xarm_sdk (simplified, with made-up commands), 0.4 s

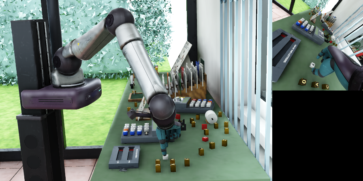R 489 -187 42, -1 16 -99, -4 99 16, 24, tips 15 19 125, 15 74 126, 7 43 74, -10 40 66, -21 39 60. Base. Camera 708 -1361 501, -25 95 -21, 97 25 -5
arm.set_servo_cartesian([488.7, -186.9, 42.0, 170.8, -0.1, -177.7])
arm.set_gripper_position(212)
arm.move_thumb(14.7, 19.5, 124.6)
arm.move_index(14.8, 73.7, 125.6)
arm.move_middle(6.5, 43.2, 73.8)
arm.move_ring(-9.6, 39.9, 65.7)
arm.move_little(-21.5, 39.1, 60.1)
base.move(0.0, 0.0, 0.0)

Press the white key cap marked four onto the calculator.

arm.set_servo_cartesian([488.7, -186.8, 18.2, 170.8, -0.1, -177.7])
arm.set_gripper_position(97)
arm.move_thumb(14.8, 28.1, 124.6)
arm.move_index(15.0, 63.3, 125.7)
arm.move_middle(6.5, 43.6, 73.4)
arm.move_little(-21.3, 38.8, 59.7)
base.move(-0.2, 0.1, 0.0)
